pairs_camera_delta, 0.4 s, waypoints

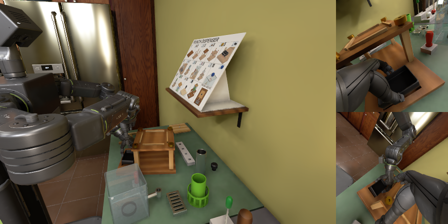R -174 103 691, 2 93 36, -29 -34 90, 81, tips 13 -18 99, 18 96 101, 3 98 101, -11 98 98, -24 95 80. L -198 222 850, -1 100 8, -100 -1 -2, 55, tips 13 -5 105, 20 -73 106, 5 -72 105, -9 -36 47, -18 -36 43. Base. Camera 549, -2 -93 -36

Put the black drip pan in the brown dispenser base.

R: position x=+0 y=+0 z=+0 rotation rx=-0.1 ry=+0.0 rz=+0.0 thumb thumb_x=+0 thumb_y=-1 thumb_z=+0 index index_x=+0 index_y=+3 index_z=-2 middle middle_x=+0 middle_y=+0 middle_z=+1 ring ring_x=+0 ring_y=+0 ring_z=+1 little little_x=+0 little_y=+0 little_z=+0 | L: position x=+1 y=+3 z=+3 rotation rx=+1.4 ry=+0.9 rz=-2.3 grip=-15 thumb thumb_x=-1 thumb_y=-16 thumb_z=-1 index index_x=-1 index_y=+8 index_z=+0 middle middle_x=+0 middle_y=+7 middle_z=-1 ring ring_x=+0 ring_y=+0 ring_z=+0 little little_x=+0 little_y=+0 little_z=+0 | base forward=+0 left=+0 turn_left=+0.0
